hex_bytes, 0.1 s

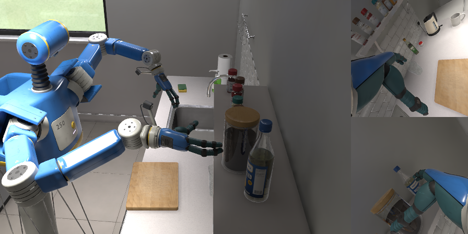R 94 545 874, 93 2 37, 37 -6 -93, 96, tips 16 -28 113, 21 122 114, 4 123 115. L -53 803 1576, -1 100 0, -70 -1 71, 96, tips 15 26 115, 21 -120 116, 4 -120 116. Base. Camera 1239, 0 49 87, 100 0 0

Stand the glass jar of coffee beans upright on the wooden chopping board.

7C47F08717D87F681C0008008008008008008008008008007CD89291C800800800000800800800800800800800800800800800800
